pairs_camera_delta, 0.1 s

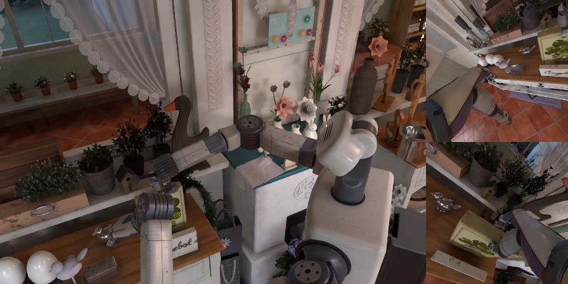R -203 194 1345, 4 82 57, -41 -50 76, 30, tips 15 21 125, 24 66 126, 7 66 126, -10 43 56, -22 42 51. L -213 283 991, 4 82 57, 90 21 -38, 96, tips 15 12 123, 21 -106 124, 4 -106 125, -13 -107 122, -28 -104 102. Base. Camera 2032, -4 -82 -57

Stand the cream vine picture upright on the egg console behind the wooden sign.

R: position x=+0 y=+3 z=+2 rotation rx=-0.1 ry=+0.1 rz=-0.1 grip=-12 thumb thumb_x=+0 thumb_y=-1 thumb_z=+0 index index_x=+0 index_y=+1 index_z=+0 middle middle_x=+0 middle_y=+1 middle_z=+0 ring ring_x=+0 ring_y=-1 ring_z=+0 little little_x=+1 little_y=+0 little_z=+0 | L: position x=+0 y=+0 z=+0 | base forward=+0 left=+0 turn_left=+0.0
